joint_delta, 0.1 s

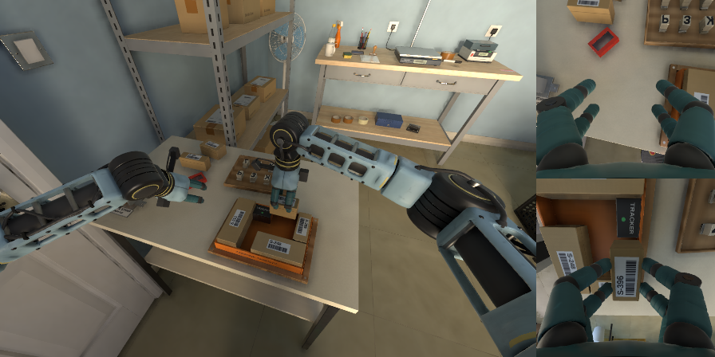R joints 79 21 -76 81 -102 98 -103, 520 -68 937, 0 0 -100, 95 -33 0, 33, tips 19 -23 130, 19 26 131, -19 25 131, -19 -24 131. L joints 64 58 -67 118 49 -76 137, 547 208 958, 59 -3 -81, -18 -98 -9, 74, tips 19 45 131, 19 -45 131, -19 -44 131, -19 45 131. Torso joints 680. Base. Camera 137 -3 1385, 73 -4 -69, -5 -100 0

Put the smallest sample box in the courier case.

R497502499504498497502485t500516495i500475491m500475490r500523491 L500500500500500500500501t500500500i500500500m500499500r500500500
